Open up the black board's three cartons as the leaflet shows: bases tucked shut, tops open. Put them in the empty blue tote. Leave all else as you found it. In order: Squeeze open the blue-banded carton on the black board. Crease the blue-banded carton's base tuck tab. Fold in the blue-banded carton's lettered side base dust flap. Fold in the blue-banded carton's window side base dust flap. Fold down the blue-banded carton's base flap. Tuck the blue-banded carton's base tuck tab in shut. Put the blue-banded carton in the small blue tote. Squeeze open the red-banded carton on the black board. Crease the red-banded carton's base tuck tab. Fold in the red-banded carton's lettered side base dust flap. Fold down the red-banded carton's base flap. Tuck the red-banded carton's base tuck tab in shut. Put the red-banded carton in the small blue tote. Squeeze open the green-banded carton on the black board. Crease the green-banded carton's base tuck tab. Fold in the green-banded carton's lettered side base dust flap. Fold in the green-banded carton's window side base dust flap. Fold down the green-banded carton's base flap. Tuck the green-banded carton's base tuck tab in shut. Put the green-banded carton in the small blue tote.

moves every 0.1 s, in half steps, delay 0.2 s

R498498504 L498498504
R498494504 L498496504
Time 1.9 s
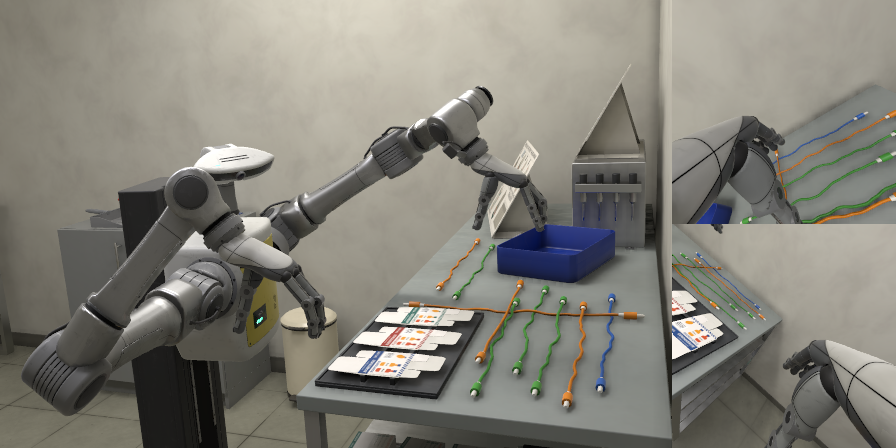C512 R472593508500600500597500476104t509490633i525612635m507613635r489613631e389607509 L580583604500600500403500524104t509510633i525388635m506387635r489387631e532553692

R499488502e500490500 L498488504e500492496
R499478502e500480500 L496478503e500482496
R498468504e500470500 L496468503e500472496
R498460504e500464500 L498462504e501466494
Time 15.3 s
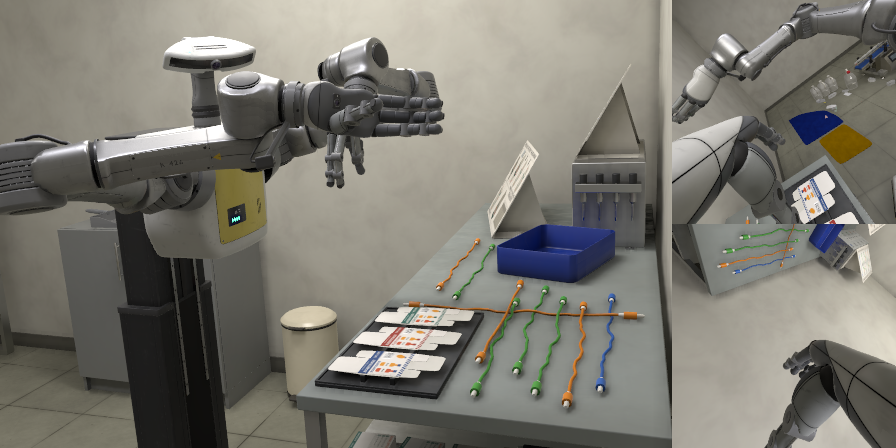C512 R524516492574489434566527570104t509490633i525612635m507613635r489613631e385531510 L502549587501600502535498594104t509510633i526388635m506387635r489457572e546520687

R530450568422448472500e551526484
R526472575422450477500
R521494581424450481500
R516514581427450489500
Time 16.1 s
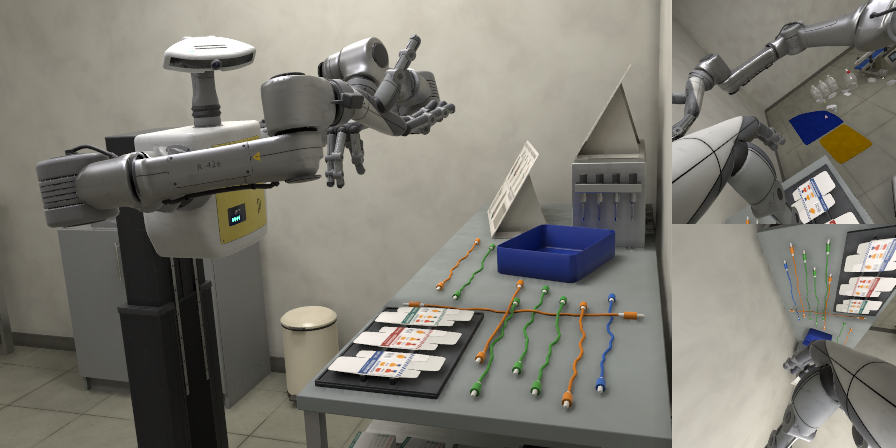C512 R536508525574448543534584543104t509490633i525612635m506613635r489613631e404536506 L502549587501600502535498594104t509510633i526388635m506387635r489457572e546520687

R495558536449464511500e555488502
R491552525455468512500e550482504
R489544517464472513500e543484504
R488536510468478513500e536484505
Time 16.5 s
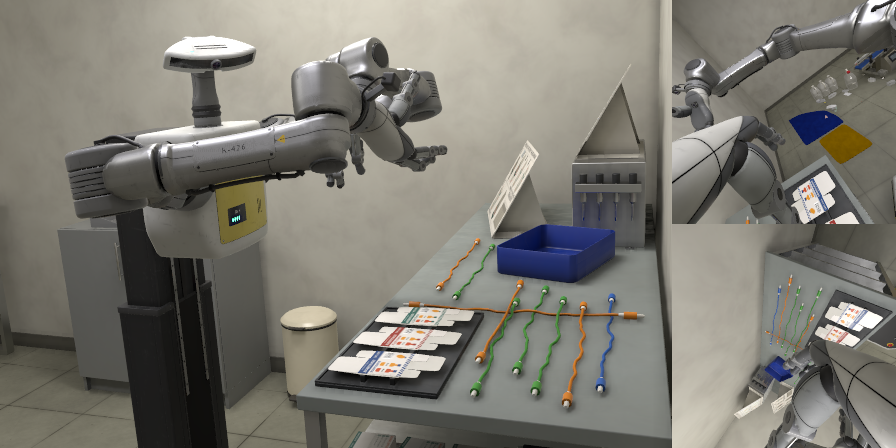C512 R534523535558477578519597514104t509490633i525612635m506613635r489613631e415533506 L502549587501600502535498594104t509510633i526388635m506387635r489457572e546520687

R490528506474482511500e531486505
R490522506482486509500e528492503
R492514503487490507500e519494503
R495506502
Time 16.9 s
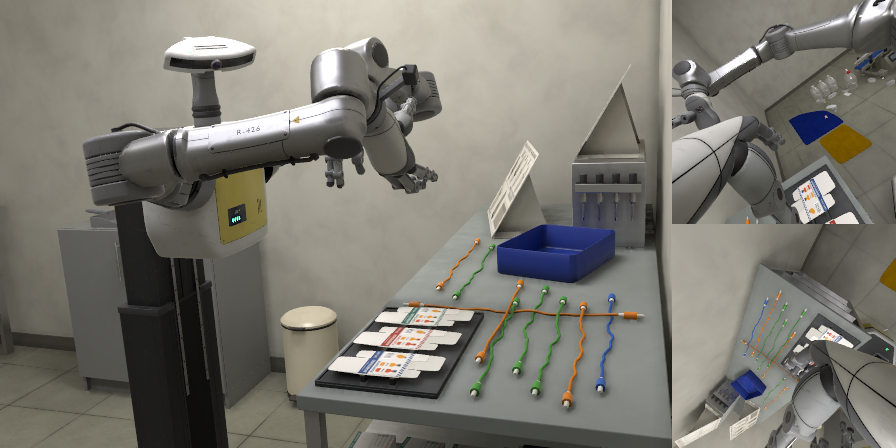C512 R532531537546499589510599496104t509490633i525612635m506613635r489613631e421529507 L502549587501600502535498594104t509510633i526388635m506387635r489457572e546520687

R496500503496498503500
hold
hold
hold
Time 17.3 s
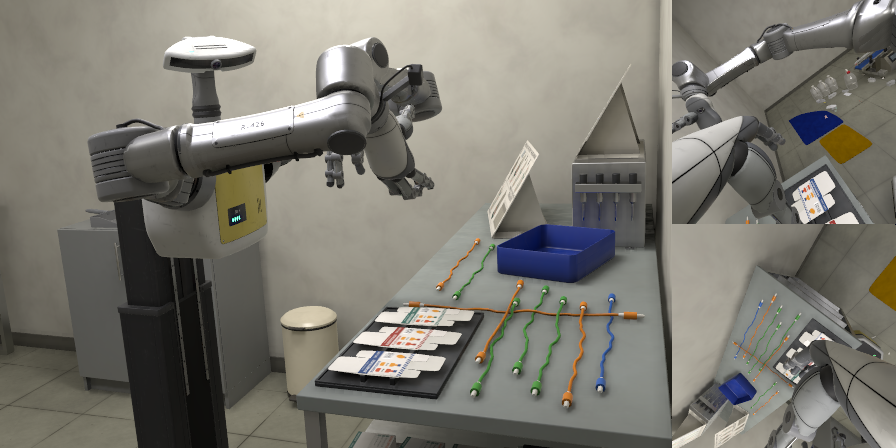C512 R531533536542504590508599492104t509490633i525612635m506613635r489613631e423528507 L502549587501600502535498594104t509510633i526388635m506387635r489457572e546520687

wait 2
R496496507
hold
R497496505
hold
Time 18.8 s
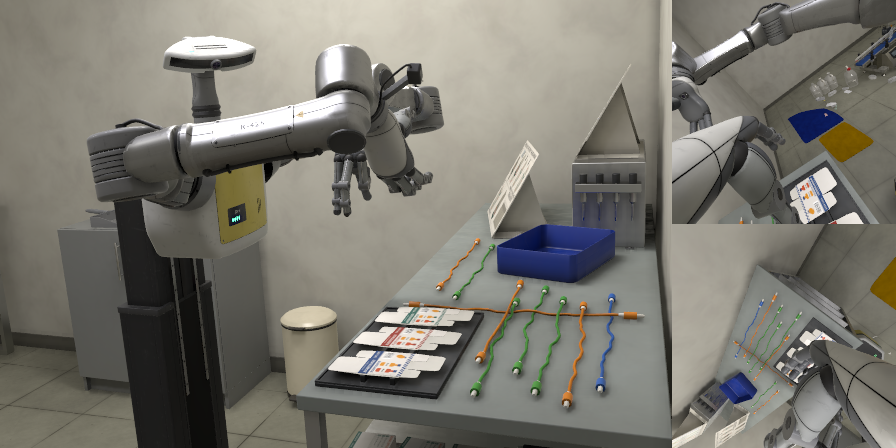C512 R531533537542504591508599492081t511502634i525599636m506600635r489600631e423528507 L504564582500600502535498594104t509510633i526388635m506387635r489457572e547528685

Rt502511500i500490500m500489500r500489500 L515600472
Rt502511500i500490500m500489500r500489500 L518600471
Rt502510501i500489500m500489500r500489500 L518600471
Rt501509501i500489500m500489500r500489500 L517598473
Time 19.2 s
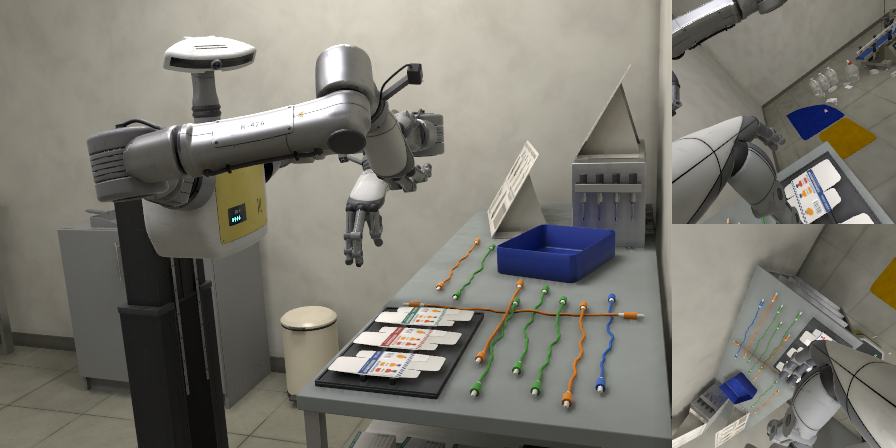C512 R531533537542504590508599492054t513516634i525586636m506586635r489586631e423528507 L508586575500600502535498594104t509510633i526388635m506387635r489457572e547542681

Rt501508500i500495500m500495500r500495500 L517598473
Rt501503500i500496500m500496500r500496500 L517592473e484554478
Ri500499500m500499500 L514578478e485542481
Rt500505499i500495499m500498499 L509562482
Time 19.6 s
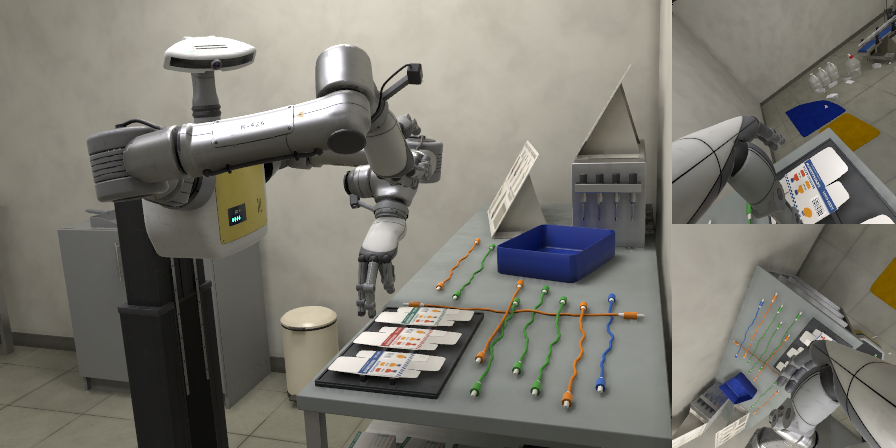C512 R531533537542504590508599492032t515527634i525575636m506575635r489575631e423528507 L512608568500600503535498594104t509510633i526388635m506387635r489457572e544556676

Rt500501500i500499500m500499500 L507540488
Rt500504500i500498500m500499500 L505524496
R498496504t500499500i500501500 L501510498
L499502502
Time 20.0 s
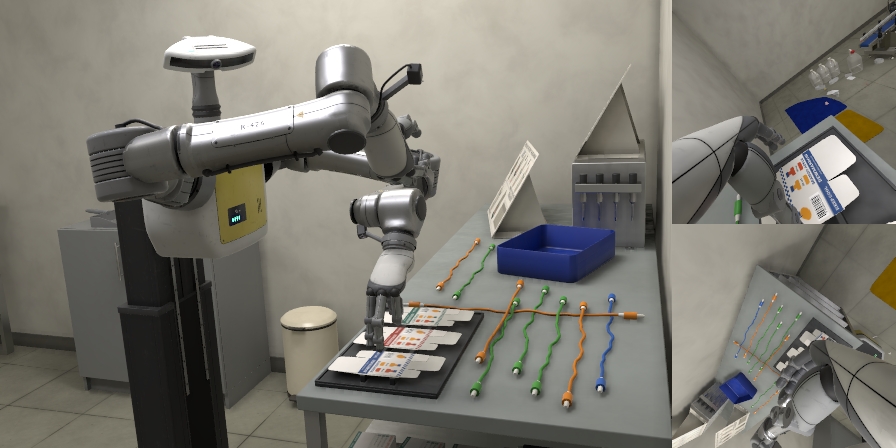C512 R531533537542504590508599492027t515529634i525572635m506573635r489573631e423528507 L515620564500600502535498594104t509510633i526388635m506387635r489457572e542564673

hold
hold
Ri500493500m500508500r500493500
Rm500510500r500492500
Ri500493500m500515503r500493500
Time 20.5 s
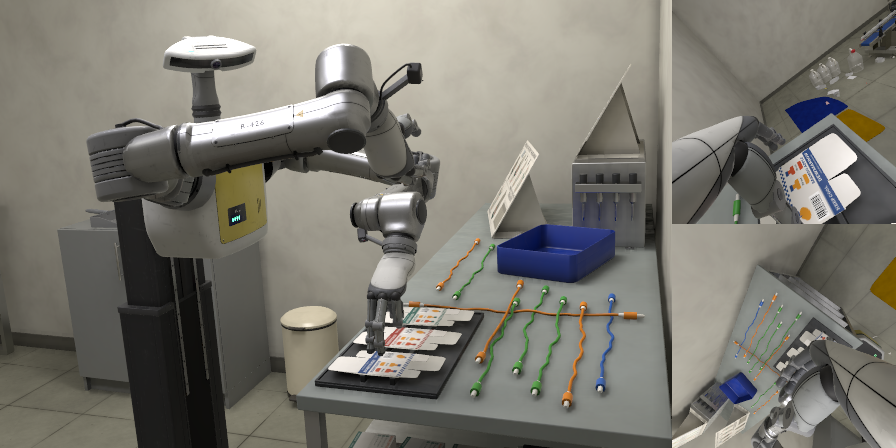C512 R531533537542504591508599492028t515528634i525572635m506572635r489573631e423528507 L515621564501600502535498594104t509510633i526388635m506387635r489457572e541565673

Rm499515502
Rm499515501
Rm499515500
Rm500515500
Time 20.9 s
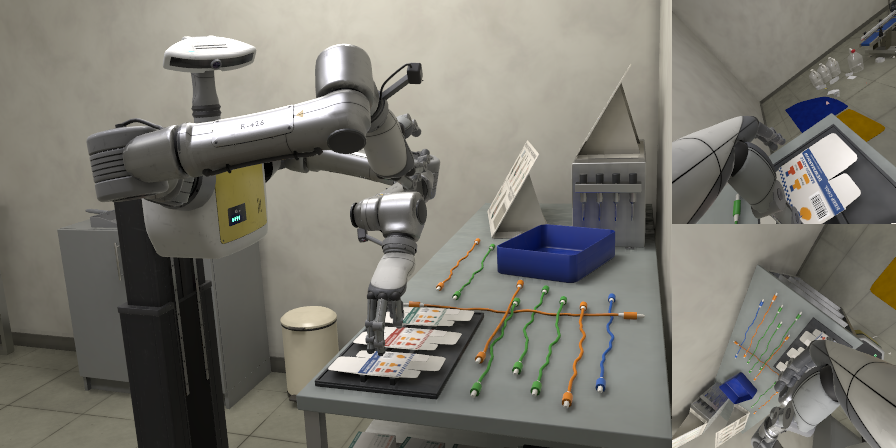C512 R531533537542504591508599492032t515528634i525564635m506589638r489565631e423528507 L515621564501600502535498594104t509510633i526388635m506387635r489457572e541565673

Rm500515499
Rm500515498
Rm500515497
Rm500515496
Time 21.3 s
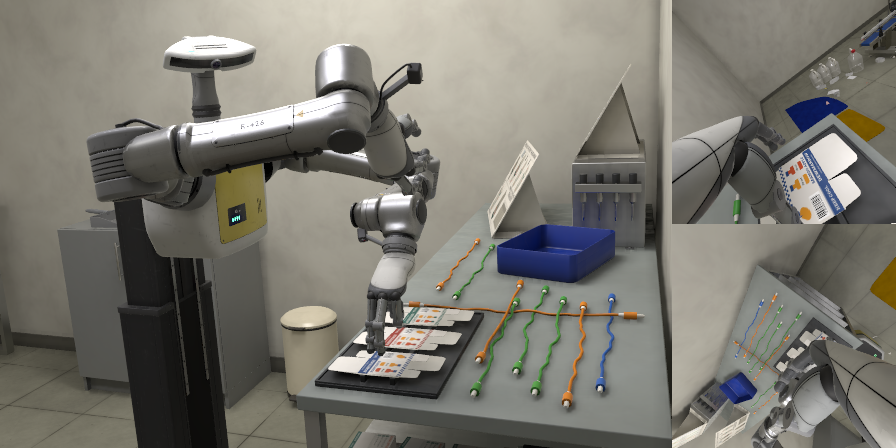C512 R531533537542504591508599492041t515528634i525564635m505608637r489565631e423528507 L515621564501600502535498594104t509510633i526388635m506387635r489457572e541565673

Rm500515495
Rm500515494 Lt499505498i500492497m500492499
Rm500514494
Rm500510495
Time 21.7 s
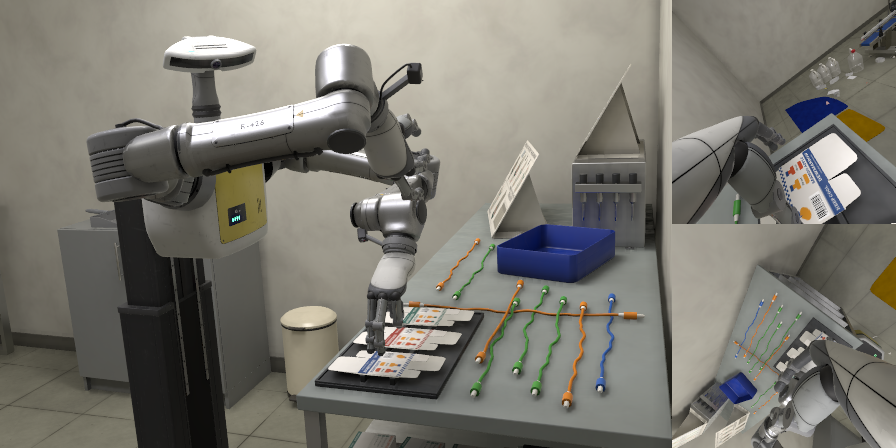C512 R531533537542504591508599492051t515528634i525564635m505628633r489565631e423528507 L515621564501600502535498594104t509510633i526388635m506387635r489457572e541565673

Rm500507497
Rm500505498
Rm500504498
Rm500504498
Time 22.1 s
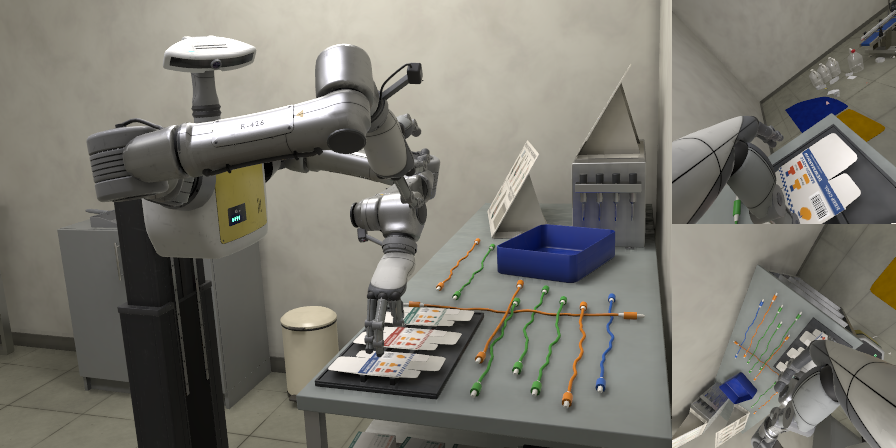C512 R531533537542504591508599492059t515528634i525564635m505643626r489565631e423528507 L515621564501600502535498594104t508515631i526380632m507380634r489457572e541565673

Rm500504498
Rm500503499
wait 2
L499506502
L498514504
L498528504
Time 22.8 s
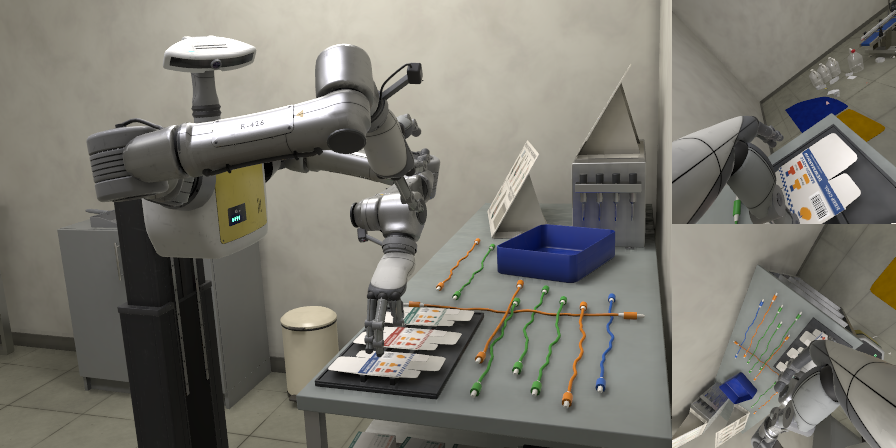C512 R531533537542504591508599492062t515528634i525564635m505650623r489565631e423528507 L515621564501600502535498594104t508515631i526380632m507380634r489457572e541565673

L498538504
L495544504498502499500
L495542504
R498498504 L498532504
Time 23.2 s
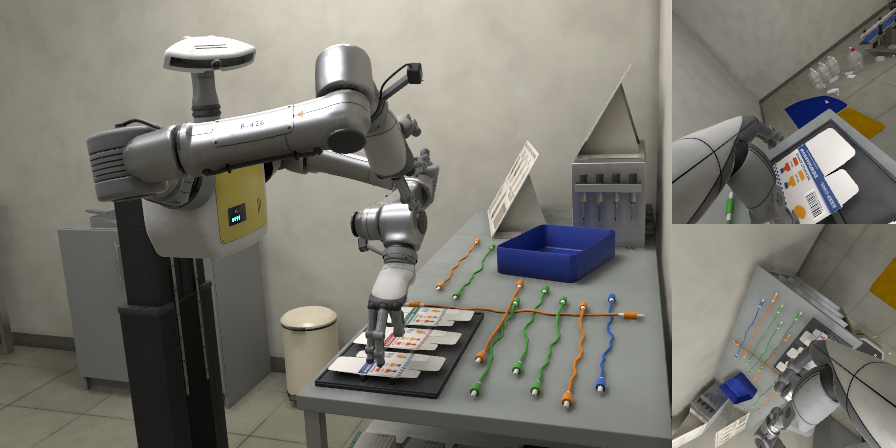C512 R531533537542504590508599492062t515528634i525564635m505650623r489565631e423528507 L515627564500600502535498594104t508515631i526380632m507380634r489457572e540569672

L498520504
hold
hold
L498498504
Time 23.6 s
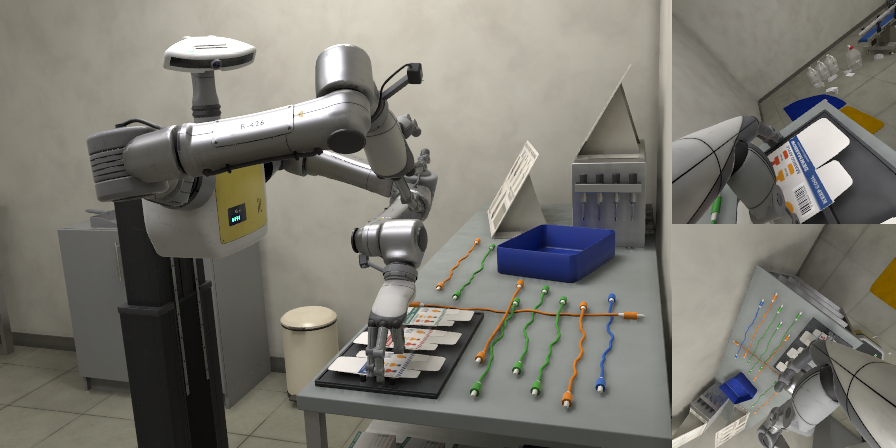C512 R531533537542504591508599492062t515528634i525564635m505650623r489565631e423528507 L514635564501600501535498593104t508515631i526380632m507380634r489457572e539574673

hold
Lt501490503i500510504m500509501
Lt502487503i500513504m500513501
Lt502485502i500514503m500514501
L496498503502498501500t500498500i500505501m500505500
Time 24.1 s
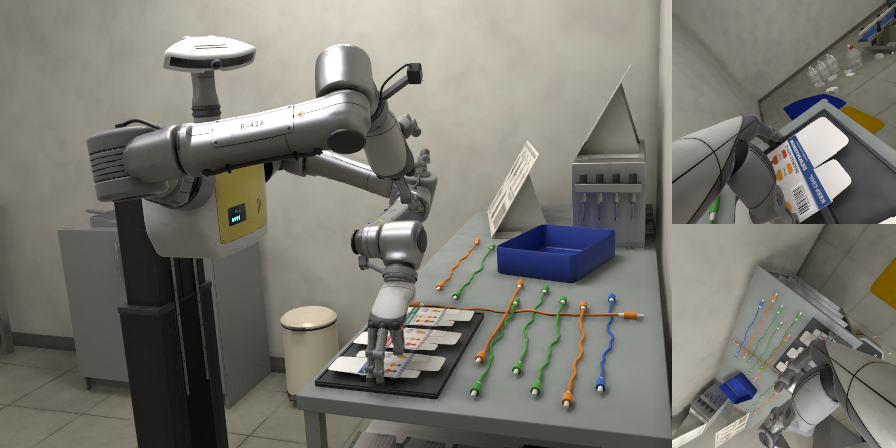C512 R531533537542504590508599492062t515528634i525564635m505650623r489565631e423528507 L514635564501600501535499593104t508513632i526382633m507382635r489457572e539574673

Lt500490502i499503501m500501500r500500499
L499498502t500485503i499507503m500505501r500500497
Lt501478503i499510503m500508501r500500497
Lt500479503i499512503r500500497
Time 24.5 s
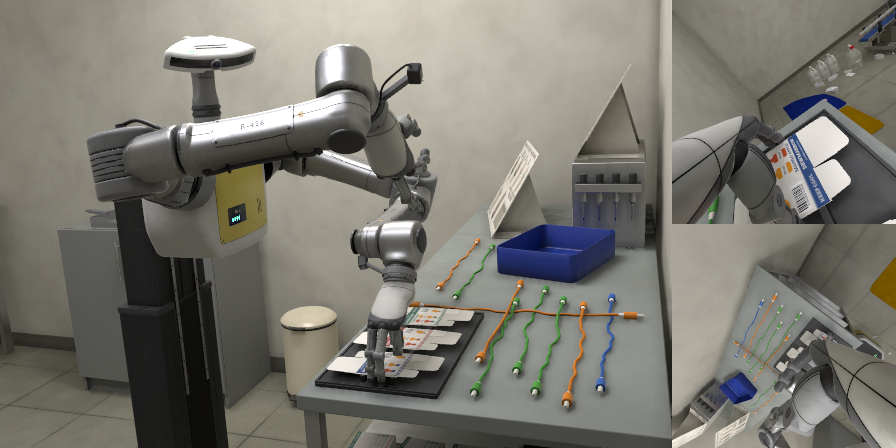C512 R531533537542504591508599492062t515528634i525564635m505650623r489565631e423528507 L514635564500600502535498594103t509508633i526388635m507390635r489457572e539574673

L498498504497500501500t500480503r500500497
L499496506493500501500t500480503r500500497
L502492510489500503500t500479503r500500497
L502492510486500506500t500480503r500499497
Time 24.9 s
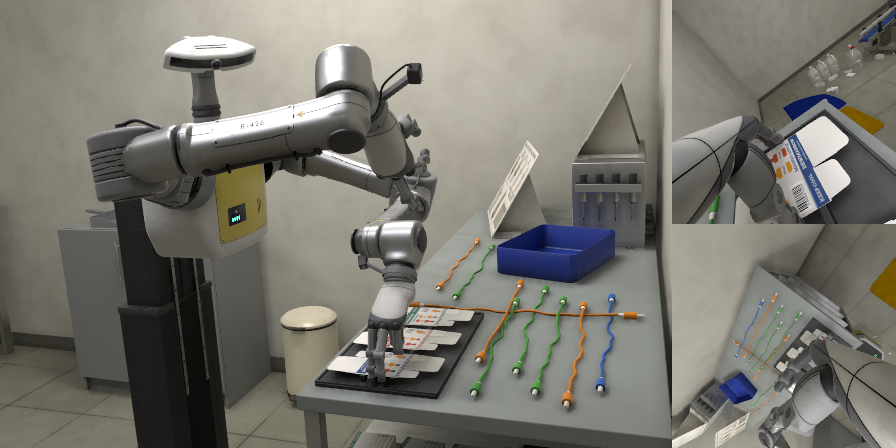C512 R531533537542504591508599492062t515528634i525564635m505650623r489565631e423528507 L514635564500600502535499594102t509507633i526388635m507390636r489457568e539574673

L503492511483500507500t500480502r500499497
L502492513480500508500t500481502r500499497
L502492513480500508500t500482502
L502492513480500508500t499486500i499512502m500505500r500499498
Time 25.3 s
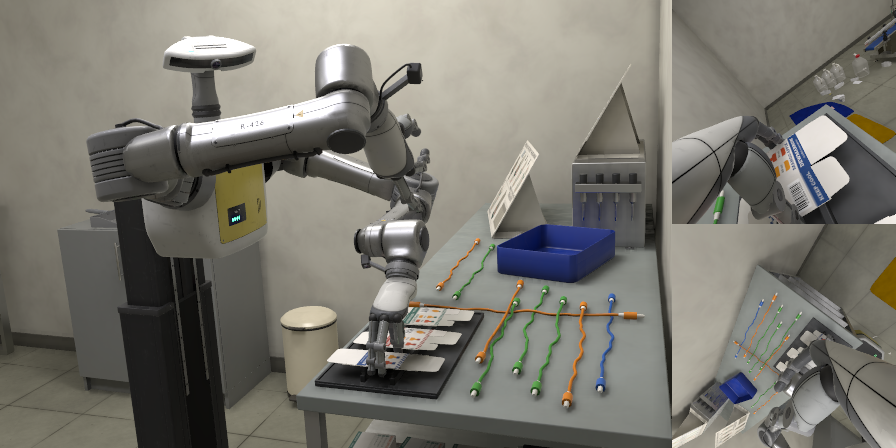C512 R531533537542504591508599492062t515528634i525564635m505650623r489565631e423528507 L514633565497600491535509593098t510505634i526389635m507392636r489456564e540577679

L502492513477500508500t498490500i500509501m500504500
L501492514477500508500t499493499m500504500r500498499
L504492518479500509500t499492498i500504499m500505499
L503494515480500508500t499493498i500504499m500505499
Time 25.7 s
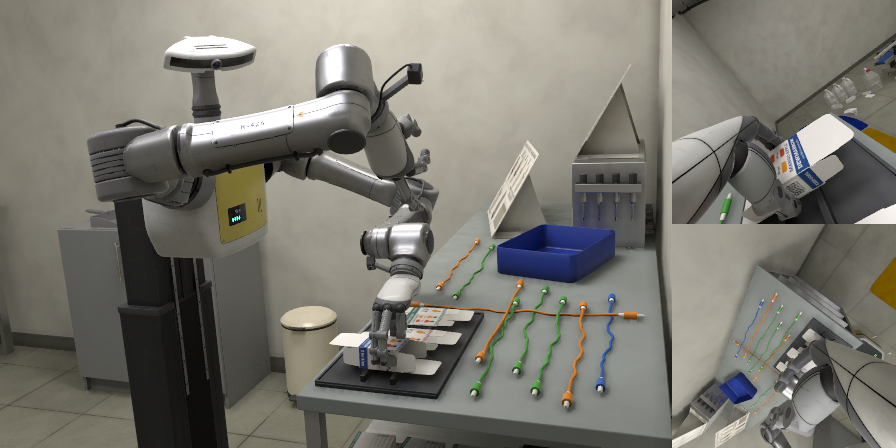C512 R531533537542504591508599492062t515528634i525564635m505650623r489565631e423528507 L515631566491597476534526591072t512488636i525401637m507399636r489455561e540584688

L504496514481500506500t499491498i500509499m500508499
L502498513486500506500t500492499i500508499m500508500
L501498512491500504500t499494499i500506499m500506500
L500498509495500502500t499497499i500503499m500503500
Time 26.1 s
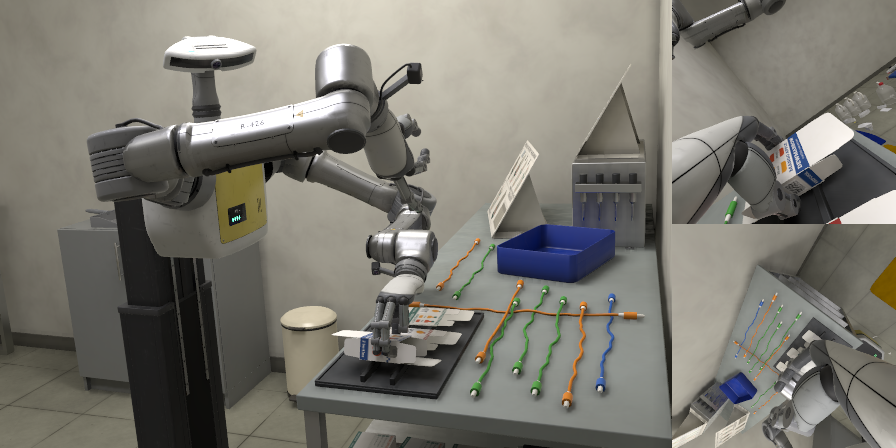C512 R531533537542504591508599492062t515528634i525564635m505650623r489565631e423528507 L516630569486591461532541585064t513485634i525405636m507404635r489453560e540589697

Lt500498500i500501500m500502500r500501501
L498500504t500499500m500501500r500501502
Lt500499500r500502504
Lt500499500i500501500r500501504
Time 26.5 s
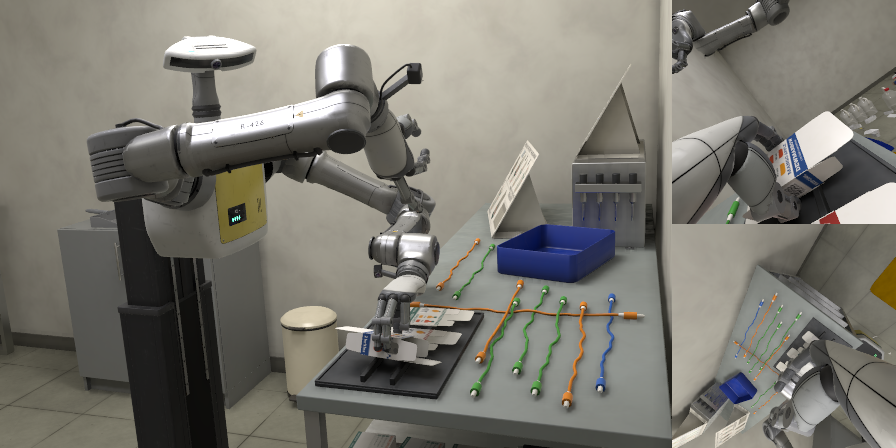C512 R531533537542504591508599492062t515528634i525564635m505650623r489565631e423528507 L516630570484589457531546583065t512487634i526407635m507405635r489453561e539591699

Lt499500500r500501504
Li499500500m500501500
L499496502503502499500i500499500m500501500r500500499
L499496502505502498500m500499500r500500497
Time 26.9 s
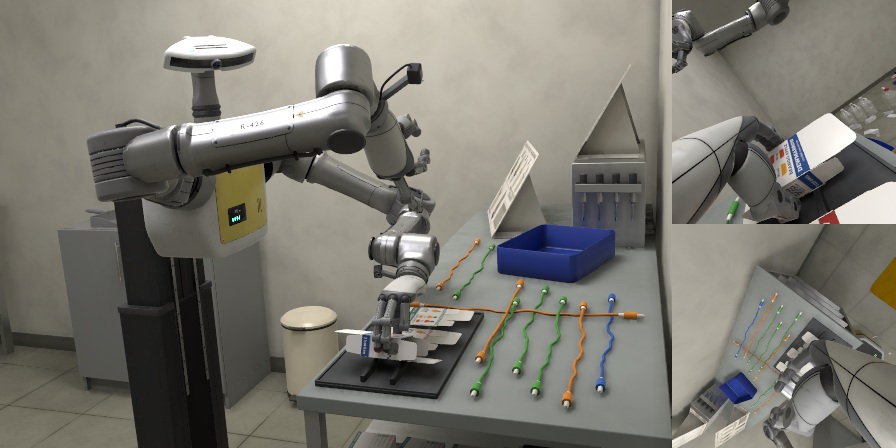C512 R531533537542504590508599492062t515528634i525564635m505650623r489565631e423528507 L516630570484589457531545584066t512488634i526407636m507405635r489455565e539591699

L496498498516500495500t500501500
L493500492525500491500i500499500m500498500r500500499
L493502492531500489500t500502500i500498500
L495502493534500486500t500503500i500496500m500497500
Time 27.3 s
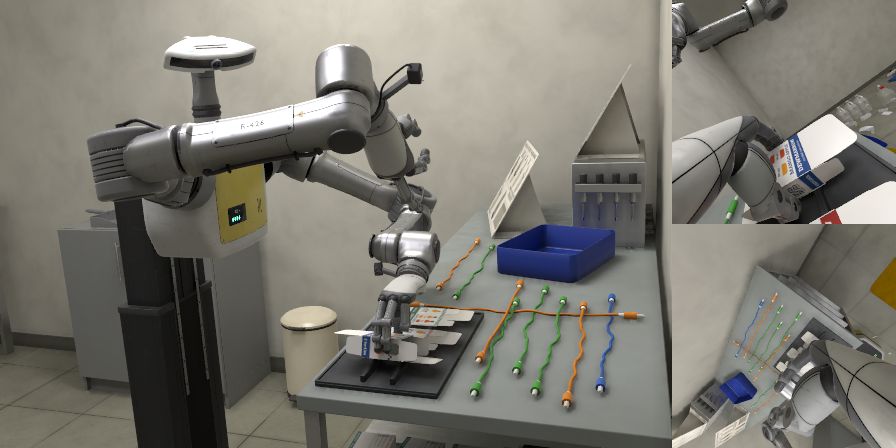C512 R531533537542504591508599492062t515528634i525564635m505650623r489565631e423528507 L516630570486592463532540586068t512489634i526406636m507405635r489456564e540588697

L497502494534500486500t499504500m500496500
L496502495532500487500t499504500m500498500r500500501e502444440
L498500499518500491500t499504500r500501504
L496498503506500497500m500501500r500501506
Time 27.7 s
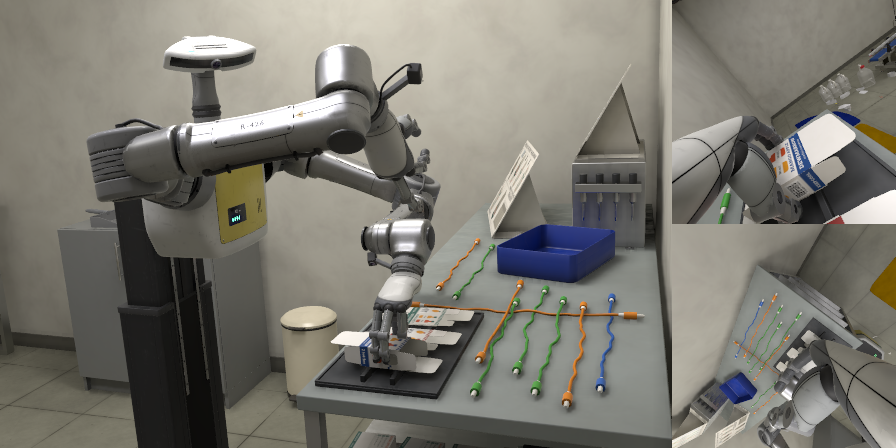C512 R531533537542504590508599492062t515528634i525564635m505650623r489565631e423528507 L516631568494599487535515593074t512492634i526402636m507401635r489455564e542578685

L500496504r500501505
Lr500500503
Lr500500502
hold
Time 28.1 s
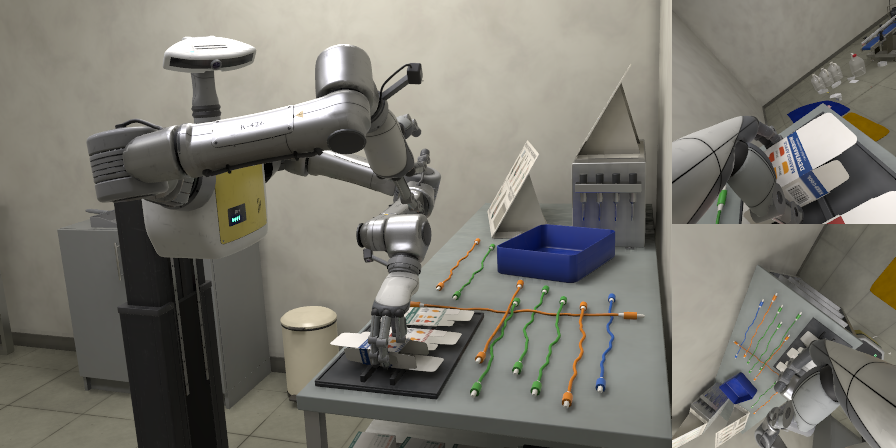C512 R531533537542504591508599492062t515528634i525564635m505650623r489565631e423528507 L516632568498600495535505594078t511495634i526402636m507401635r489457569e542574680

Lt500499500i500502500m500503500
Lt501495500i500506500m500506500
Lt501492500i500509500m500509500
Lt500502500i500499500m500506500
